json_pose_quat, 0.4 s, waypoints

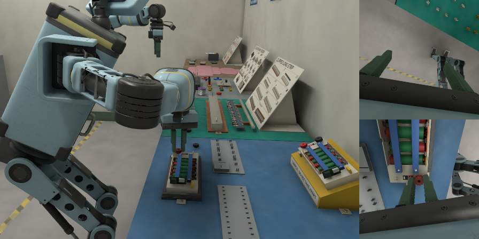R 368 -264 852, 0 0 -100, -100 -2 0, 18. L 365 446 1071, 0 0 -100, 0 -100 0, 110. Base. Camera 220 -1155 1257, 16 93 -32, 99 -16 2
{"right": {"position": [0.368, -0.264, 0.852], "rotation": [0.002, 0.713, -0.701, 0.001], "gripper": 0.018}, "left": {"position": [0.365, 0.446, 1.071], "rotation": [0.000, -1.000, 0.000, 0.001], "gripper": 0.110}, "base": [0.000, 0.000, 0.000]}

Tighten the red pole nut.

{"right": {"position": [0.368, -0.264, 0.853], "rotation": [0.003, 0.795, -0.606, 0.001], "gripper": 0.029}}
